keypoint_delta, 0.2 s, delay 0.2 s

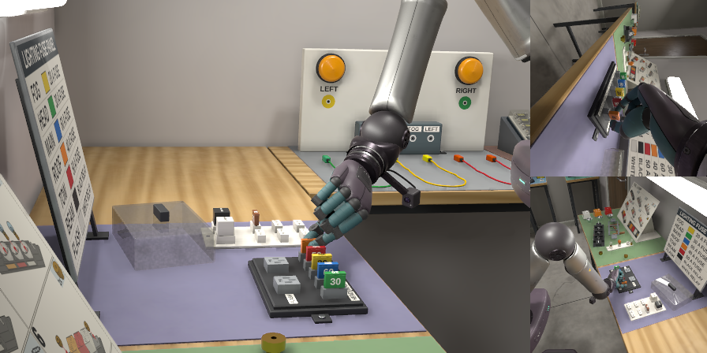R 81 336 1013, -72 66 -21, 17 -12 -98, 7, tips 15 31 124, 15 63 125, 6 42 73, -10 40 64, -22 40 58. Camera 1231, 1 23 97, 100 -3 0

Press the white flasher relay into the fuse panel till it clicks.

R501467500499501504500500495t500500500i500501501m500501501r500500501l501499501
